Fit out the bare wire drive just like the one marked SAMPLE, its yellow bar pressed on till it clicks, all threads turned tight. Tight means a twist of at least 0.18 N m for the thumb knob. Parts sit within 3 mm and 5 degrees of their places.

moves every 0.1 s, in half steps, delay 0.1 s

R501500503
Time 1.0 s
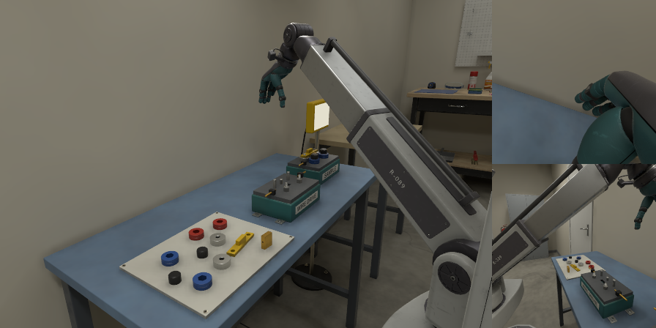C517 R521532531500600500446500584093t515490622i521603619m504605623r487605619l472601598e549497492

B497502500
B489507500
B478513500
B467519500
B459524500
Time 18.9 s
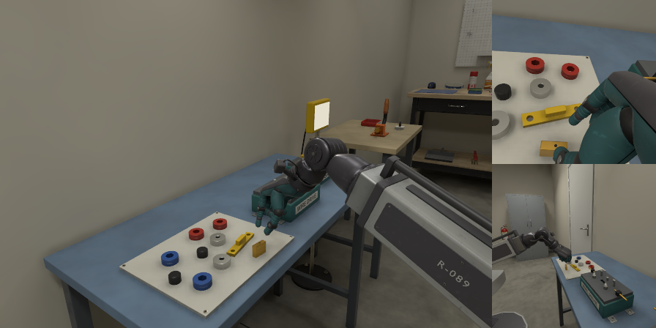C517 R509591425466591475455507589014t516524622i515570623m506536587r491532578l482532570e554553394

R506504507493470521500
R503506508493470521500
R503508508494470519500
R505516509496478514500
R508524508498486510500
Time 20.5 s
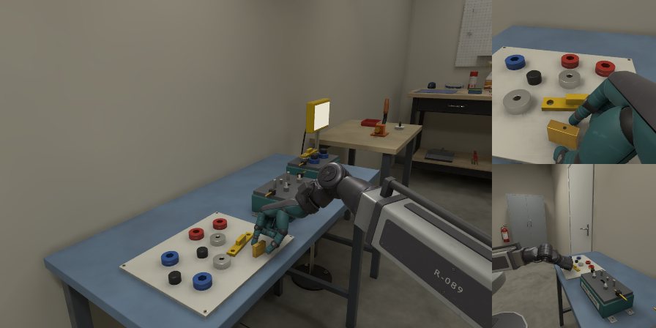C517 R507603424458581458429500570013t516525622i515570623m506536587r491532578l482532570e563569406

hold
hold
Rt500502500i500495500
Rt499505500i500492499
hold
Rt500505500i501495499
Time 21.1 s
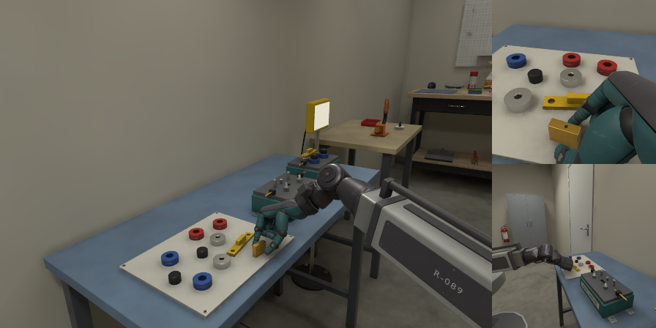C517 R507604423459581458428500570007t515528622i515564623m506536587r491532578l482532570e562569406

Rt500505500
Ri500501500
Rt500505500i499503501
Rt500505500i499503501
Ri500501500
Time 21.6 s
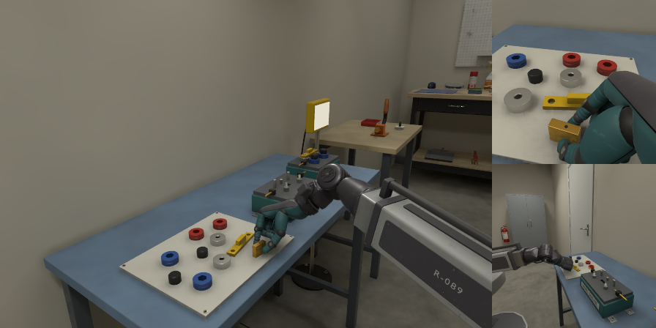C517 R507604423459581458428500570000t515535622i516564622m506536587r491532578l482532570e562569406

Rt500500499i500497500
Rt500499500i500498500
Ri500500501
Rt500499500i500498500
Ri501495499
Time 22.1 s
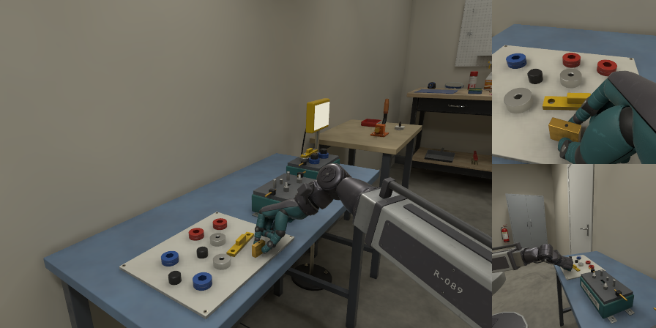C517 R507604423459581458428500570000t515535622i516563622m506536587r491532578l482532570e562569406

hold
hold
Rt501513495i501490497m500500498r500499498l501500499
Rt504526488i504477492m500498496r500499496l501499497
R499498502t505535480i506467484m500498496l502499496
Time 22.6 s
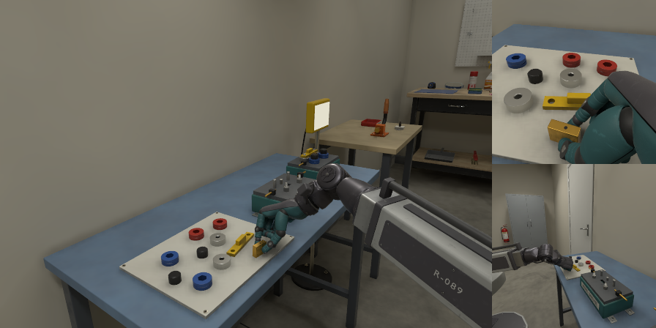C517 R507604423459581458428500570000t515536621i516559621m506536586r491531578l482532570e562569406

R499480502504502495500t506533482i507467484m500498496r500499496l502499496
R500462500511502489500t506535481i507466483m500498496r500499496l502500496
R498458499519500482500i507466482m501499496r500499496l501500496
R498464499523500475500m501499496r500499496l501499496
R498468499527500472500m500499496r500499496l501500496
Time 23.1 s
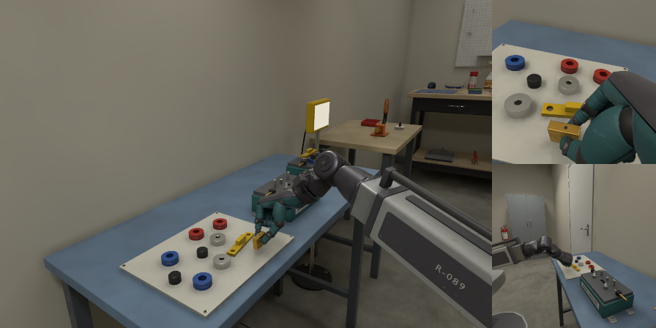C517 R507597424467588467429500570000t514538621i516558621m507534580r492530572l483531563e560562403

R497468501527500472500t507535480m500499496r500499496l501500497
R499472508527500472500m500499496r500499496l500500498
R501476513527500472500m500499496r500499496l500500498
R504484517527500472500m500499496r500500496
R507488520527500472500
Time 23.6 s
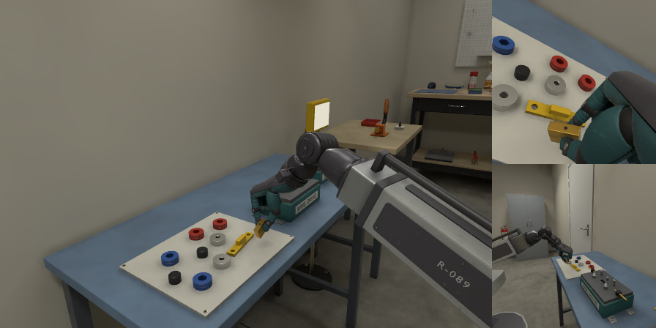C517 R508590426491599491429500570000t514538621i516558621m507532574r492528567l483530558e551550396

R506494522527500472500m500500497r500500497l500501499
R505498524527500472500
R507502525527500472500
R507502525527500472500
R507502525529500473500
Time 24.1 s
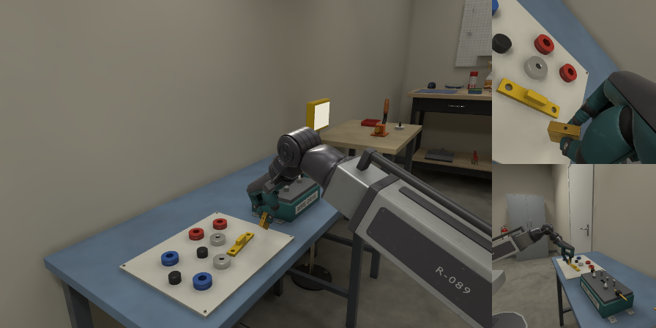C517 R511589433516597516429500570000t514538621i516558621m507532571r492528564l483531556e542548391

R505502524529500473500
R508504523527500472500
R508508523527500472500
R506514522527500472500
R503520519527500472500
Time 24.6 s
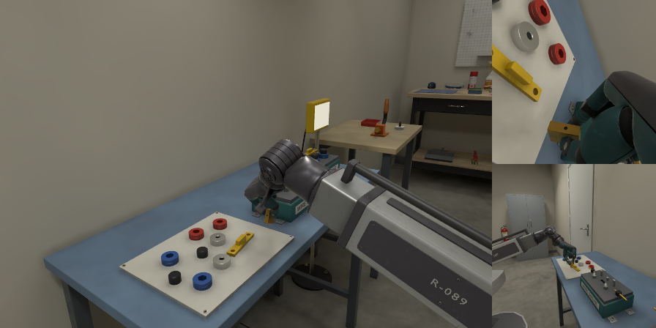C517 R513590439539584539429500570000t514538621i516558621m507532571r492528564l483531556e535553387

R504526512527500472500t508535480i507466483m500500499r500501498l501500501
R501530507527500472500
R500536504523500477500
R499538502518500484500
R500524500508498490500
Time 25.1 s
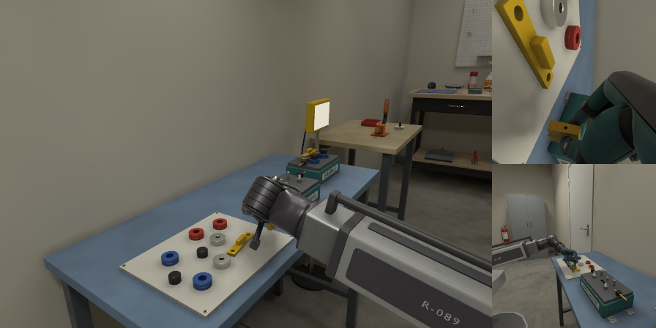C517 R514597442556562556429500571000t514538621i516558621m507532570r492529564l483531556e528566382

hold
R501500503500500500500
hold
hold
R502506501500500506500
R504512502500500511500
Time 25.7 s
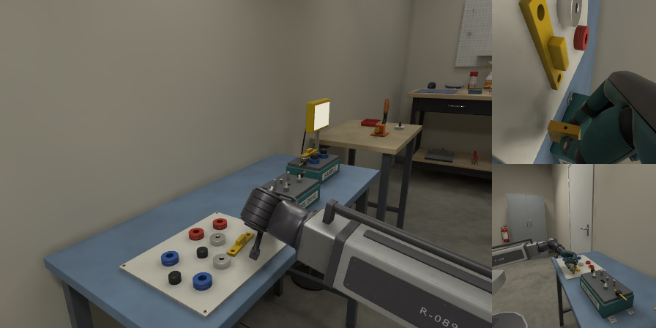C517 R514599442557559558429500570000t514538621i516558621m507532570r492529564l483531556e527570381

R504514502501500509500
R501514503500500504500
hold
R501502503499500502500
hold
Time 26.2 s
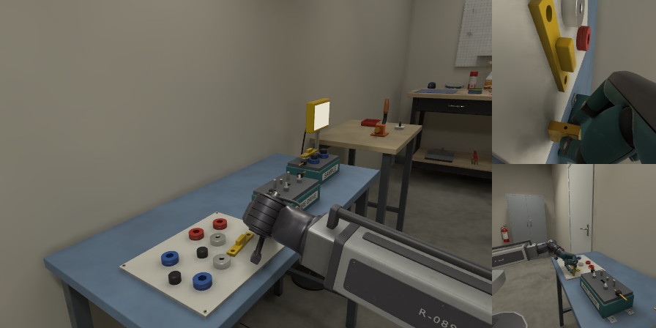C517 R514602442554561558429496570000t514538621i516558621m507532570r492529564l483531556e529573381

Rt509535480i507466483
Rt507527486i505474489r500500499
R502502501t502510496i501491497l500500501
Rt499500500i500501500r499500500l500500499
R499502502t500499500r499500500l501500500
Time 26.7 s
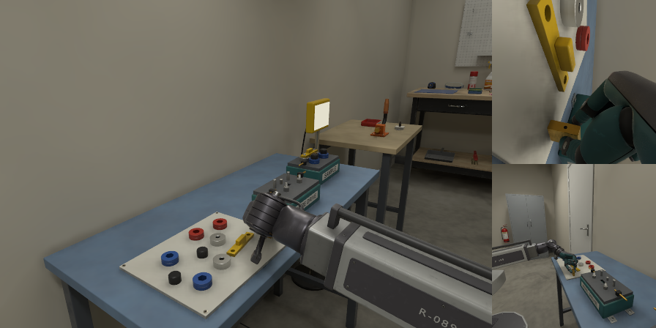C517 R514602442553562558429495570000t515538621i516559622m507532570r492529564l483531556e529573381

Rt500499500r500500499l501500500
Rt500499499i500499500r501500500l500500501
Rt501498499i500502500
Rt501494500i499506501m500500504r500500503l500500502
Rt501491500i499510501m500501507r499500503l500499506
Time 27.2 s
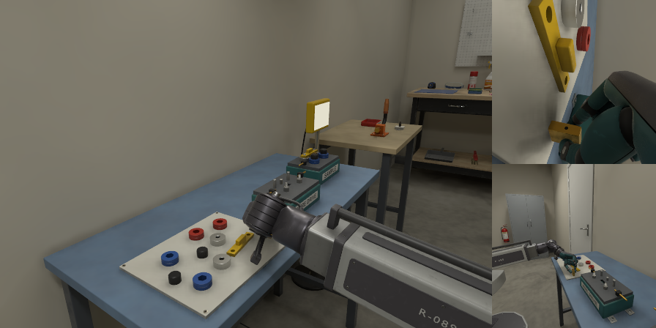C517 R514602442553562558429496570000t514534621i516561622m507532570r493529564l483531556e529573381

Ri499507501m500500509r499501509l500500510
Rt500496500m500503510l499501510
Rm500502506
Rt500500501m499503506r500501503l500501505
Rm499502505r500501503
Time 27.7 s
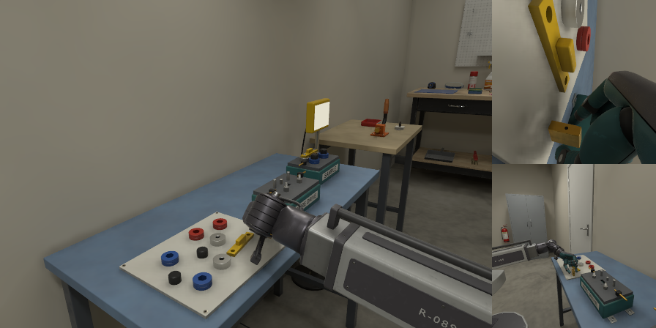C517 R514602442553562558429496570011t515526621i515569623m507534582r492530574l482532567e529573381

Rm500501503l500501502
Rm500501502r499501502l500501502
hold
R501496503t500499500
R501474503t500496500i500504500
R501452503499504502500t500493500i500506500
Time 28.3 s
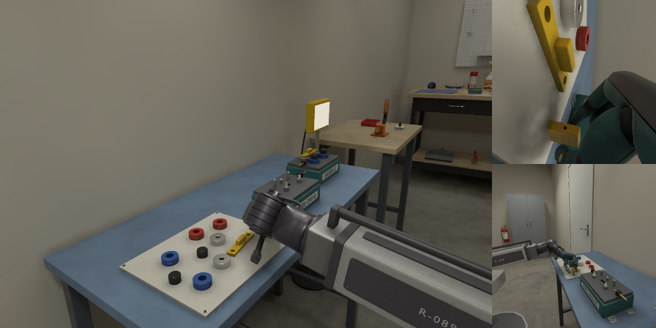C517 R514601442553562558429496570012t515526622i515569623m506536587r491531578l481532570e529572381

R501460503501514509500
R500480504499524517500
R500492504498530521500
R500492504497532523500
R502492505499532523500
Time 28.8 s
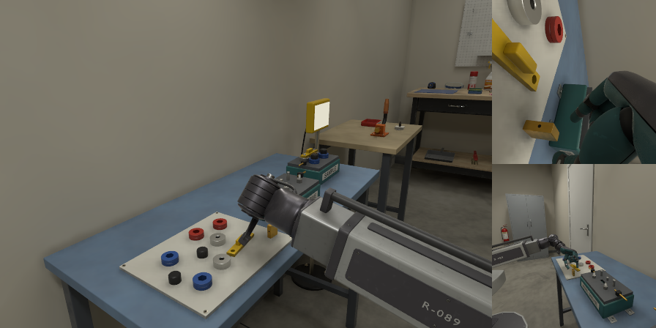C517 R514594442554570547444489582021t514520622i515575623m506537587r491531578l481532570e526565382

R502494505500530522500
R502494505498530521500
R500494504498530521500
R502492505498530521500
R502492505498532521500
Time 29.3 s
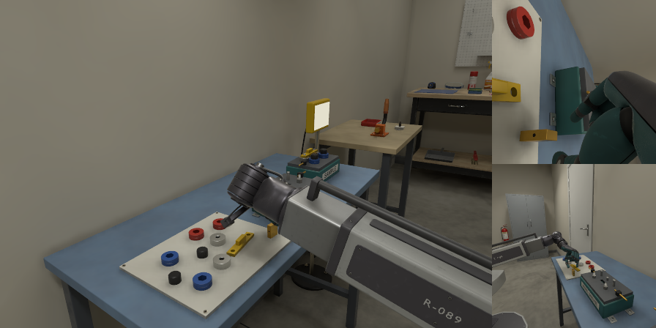C517 R514593442550581531472481594021t514519622i515575623m506537587r491531578l481532570e521561386

R502494505499532523500
R503494503499530523500
R503494503498530521500
R502494505498530521500
R504496506498530521500
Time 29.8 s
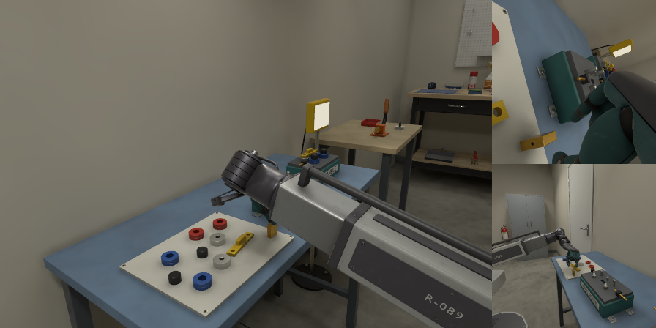C517 R514592442539591517504480598021t514519622i515575623m506537587r491531578l481532570e517557391

R507500505498530521500
R506502507497532523500
R504502506497532523500
R503504503498530521500
R504504502498530521500
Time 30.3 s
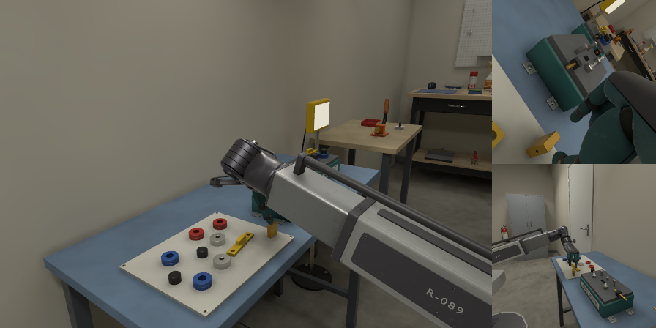C517 R515592443523597506535486593021t514519622i515575623m506537587r491531578l481532570e516553397

R505504504498530521500
R505504504497530523500
R504506502497530523500
R504504502498528521500
R503502503499518513500
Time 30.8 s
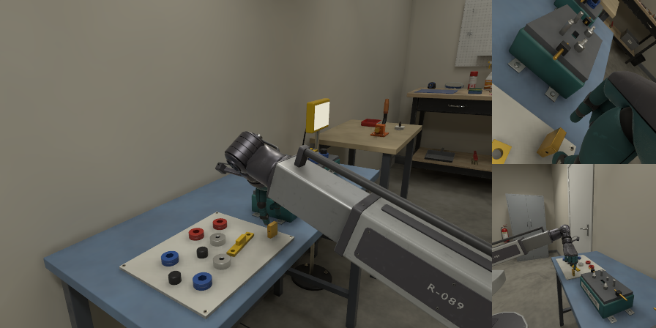C517 R515593443504600500561498580021t514519622i515575623m506537587r491531578l481532570e518551402

R501500503
hold
hold
R501516503
R501532503
R502536501
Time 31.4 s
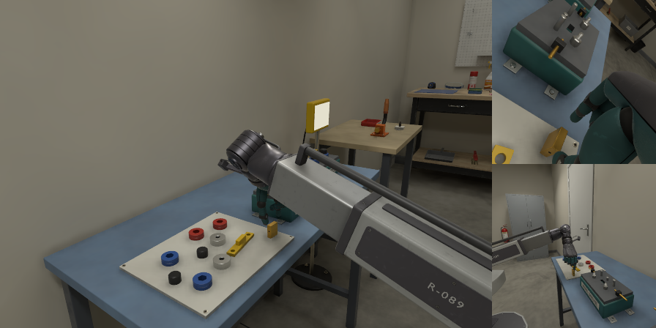C517 R515595443500600500565500576021t514519622i515575623m506537587r491531578l481532570e518551403

R500528500
R500516500
hold
hold
R501500503
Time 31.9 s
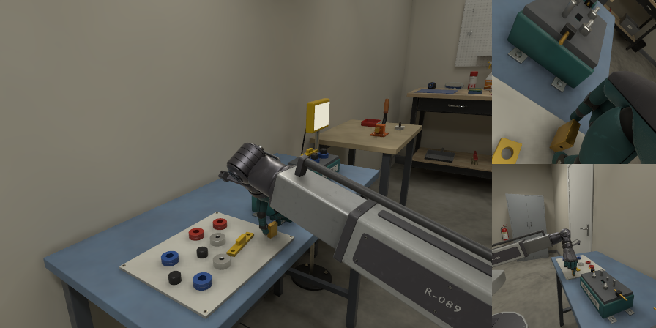C517 R515601443500600500565500576021t514519622i515575623m506537587r491531578l481532570e518556403

Rt501503500i500497500
Rt501507500i500494500
Ri500494500
Rt500505500i500493500
Rt500505500i501493499
Rt500501500i500498500
Rt501508498i501491499m500499499r500499498l501500499
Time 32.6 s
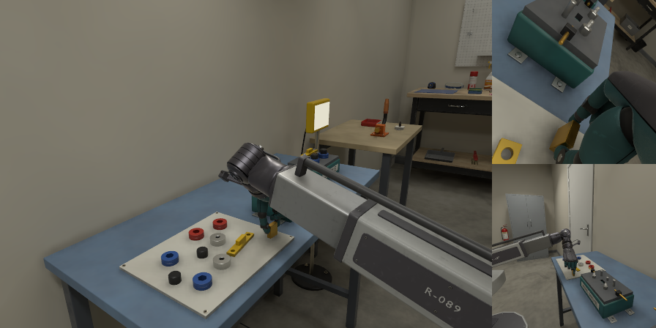C517 R515601443500600500565500576011t515526622i515568623m506536587r491531578l481532570e518556403

Rt501516495i502483497m500498496r500499496l501499496
R501496503t502522492i503476494l502499496
R501472503i503479495m500498496r500499496l502499496
R502446505t502524491i503478494m500498496r500499496l502500496
R505426515t502523492m501498496r500499496l501500496
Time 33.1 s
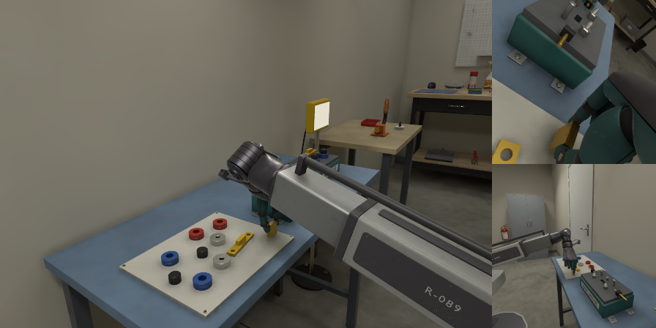C517 R515599443500600500565500576009t515526622i515565623m506534583r491530575l483531566e518554403

R510418528500498500500m501499496r500499496l501499496
R514416543500496500500m500499496r500499496l501499496
R517420557500496500500m500499496r500499496l501500496
R522436572500496500500m500499496r500499496
R528454583m500499496r500500496
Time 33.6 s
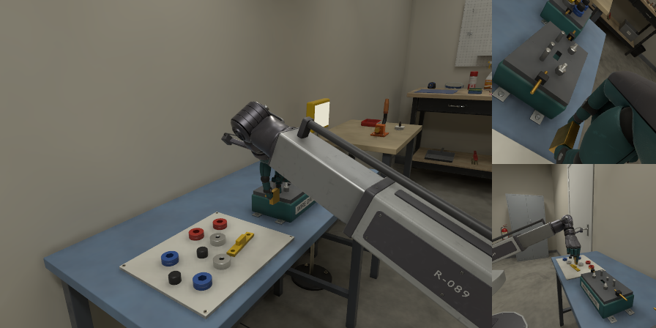C517 R517578452500600500563500578008t515526622i515565623m507532577r491529569l484530559e520536411

R530472593502496501500m500500496r500500496l500500499
R531486597
R532494600500496500500
R532498600m500501498r500500497
R530504593502496501500
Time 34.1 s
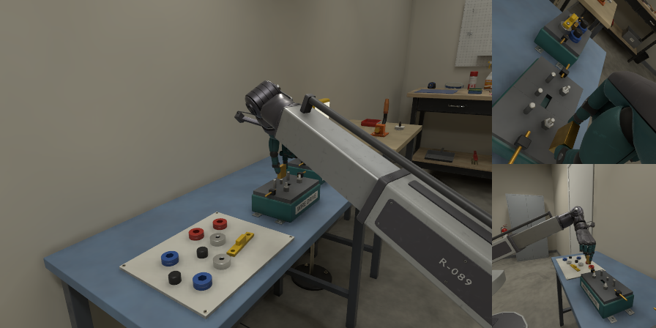C517 R525571476500600499560501580007t515526622i515565623m507532572r492528566l483531557e526529433

R526514583
R516536555503498499500
R507554529
R504554510
R503544503
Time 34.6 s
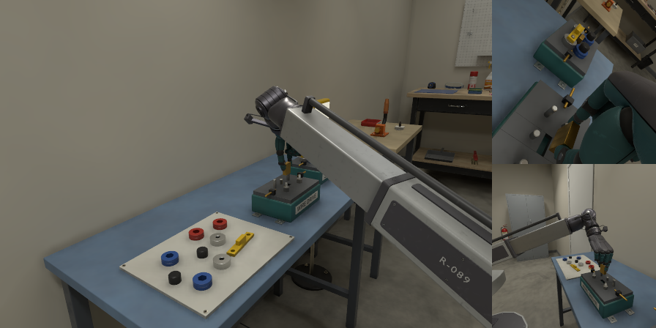C517 R530577493500600500559500581008t515526622i515565623m507533570r492528565l483531556e530535449

R500524500
hold
R500500500
hold
hold
hold
R500498500
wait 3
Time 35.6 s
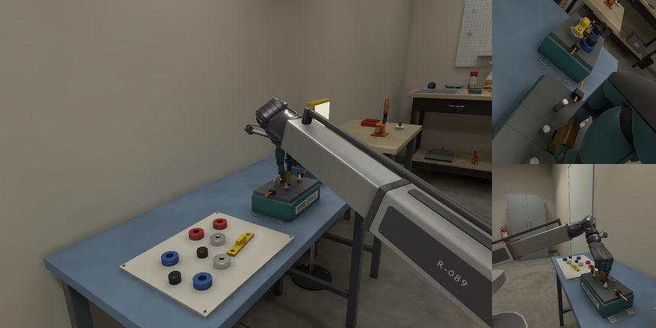C517 R530583494500600500559500581008t515526622i515565623m507533570r492528565l483531556e530540449

R504506502499500502500
R506512502
R503512503497500501500
R501508503
R502506501500500500500
R500506500
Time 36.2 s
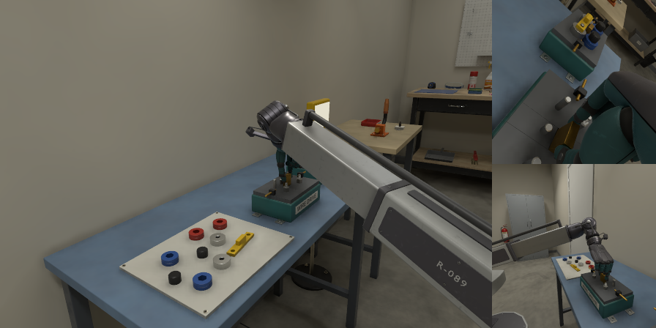C517 R530585494499600499559501581008t515526622i515565623m507533570r492528565l483531556e531542449

hold
Rt503524491
hold
hold
R502506501
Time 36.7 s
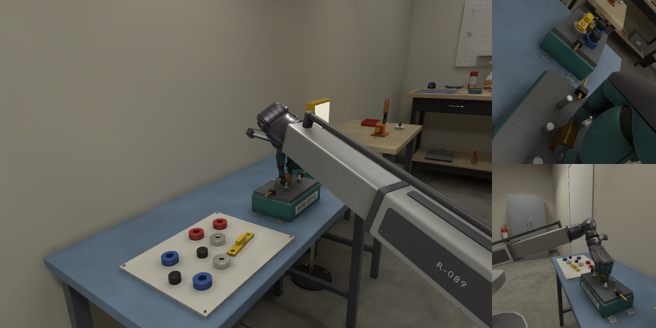C517 R530586494499600499559501581008t515527622i515566623m507533570r492528565l483531556e531542449

R502514501
hold
hold
hold
Rt501512497i502489498r500500499
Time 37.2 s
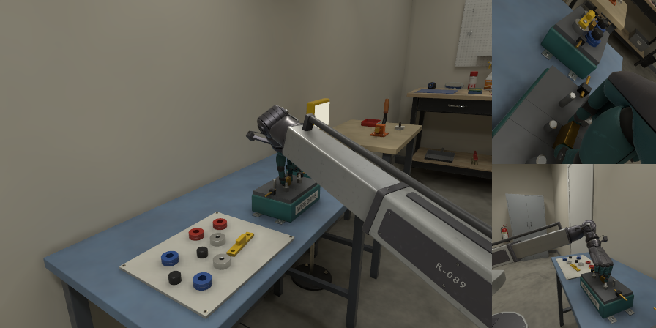C517 R530588494499600499559501581008t516527622i515566623m507533570r492528565l483531556e531544449

R500496500t499500500i500499500r500500501l500500501
Rt500499500i500501500r499500500l500500499
Rr500500499l501500500
Rt501500499i500501500r500500499l501500500
Rt500499500l500500501
Rt500496500i500505500m500500501r500500501
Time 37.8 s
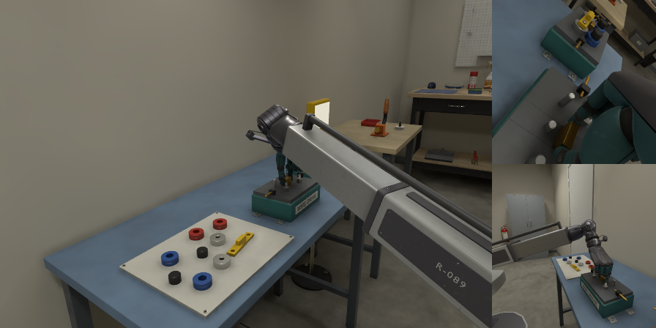C517 R530588494499600499559501581011t516524622i515568623m507533570r492528565l484531556e531544449

Rt500495500i500507500m500502505r500500503l499500502
Rt500497500i500506500m500501510r500503506l499501507
Ri500502500m500500509r500502508l500501511
Rt500501500m499501509r499502508l500501508
R501498503i500499500m499502507l500501504
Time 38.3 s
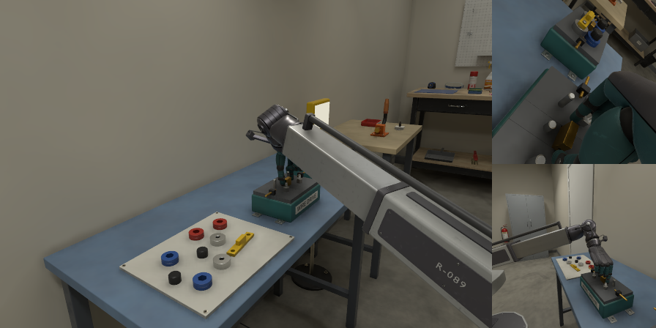C517 R530588494499600499559501581019t516520622i515574623m507534579r492530571l482531563e531544449

R501476503t500498500i500503500m499502504r500501503l500501502
R500448500t500494500i500506500m500501503l500501502
R489428489500494500500i500506500m500501502l500500504
R478426475500488500500r500500501
R458450454500484500500l500500502
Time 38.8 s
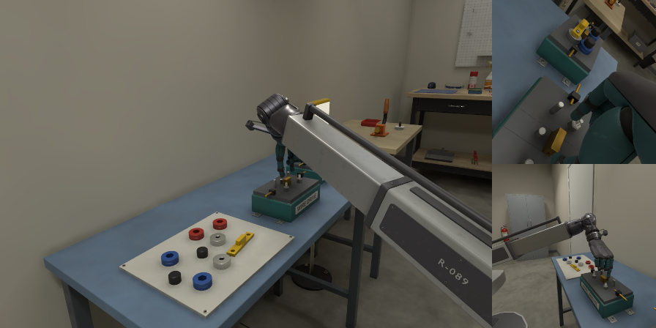C517 R530578493499600499558501582026t516517622i515579623m506536586r492531577l482532568e530536448

R441478434500482500500
R432496424500482500500
R430504423500482500500
R430508423500482500500
R430512423498482499500
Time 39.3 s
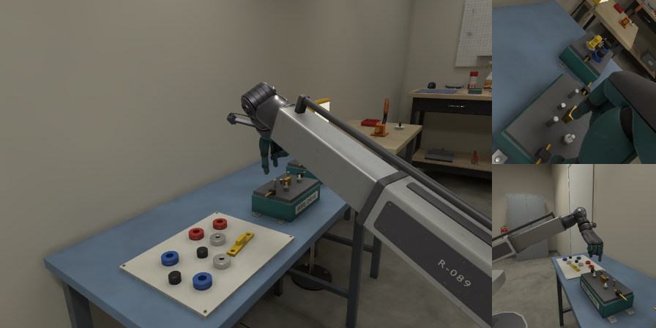C517 R515572476500600500544500590028t515515622i515580623m506536587r492531579l482532570e521531431

R431520426497482501500
R433528428499482502500
R436536430499482502500
R438540431500482500500
R438542431498482499500
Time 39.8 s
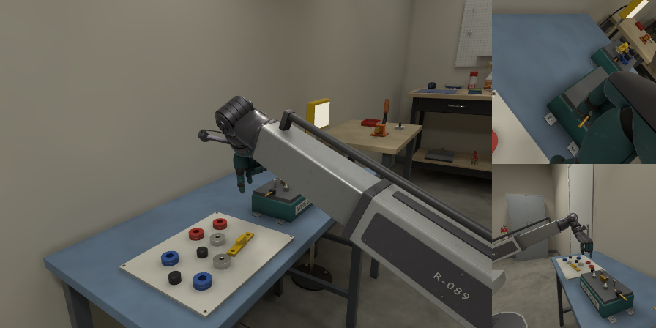C517 R497578456500600500529500596028t515515622i515580623m506536587r492531579l482532570e511536412

R437544432497482501500
R445546440499482502500
R454548450499484502500
R468552467500488500500
R484552482500490500500
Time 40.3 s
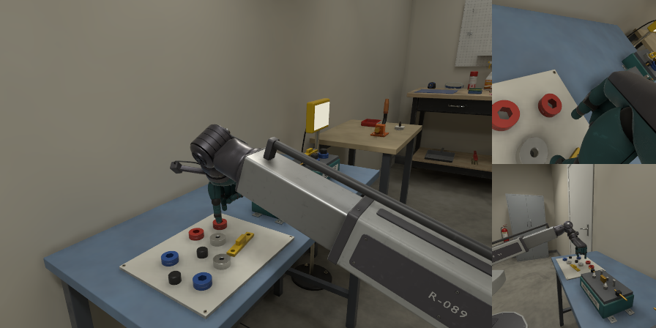C517 R482590438500600500513500599028t516515622i515580623m506536587r492531579l482532570e502547397

R495536496
R502514501
R501502503499498502500
hold
hold
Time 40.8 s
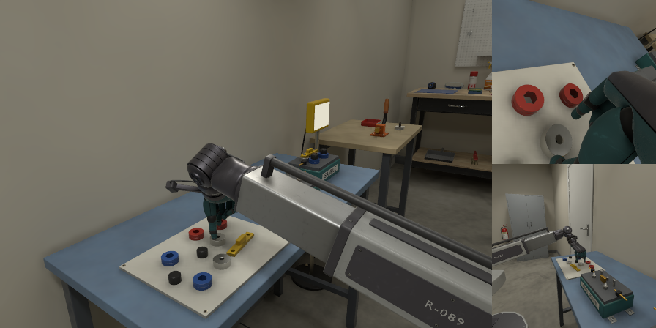C517 R479598436500600500508500600028t516515622i515580623m506536587r492531579l482532570e502553394

hold
hold
hold
R503500503
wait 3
R501514503
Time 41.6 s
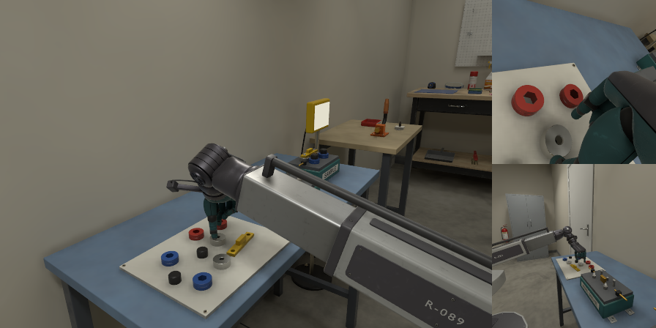C517 R480598436500600500508500600028t516515622i515580623m506536587r492531579l482532570e502553394

R503530503
R503534503
R502528501
R502516501
hold
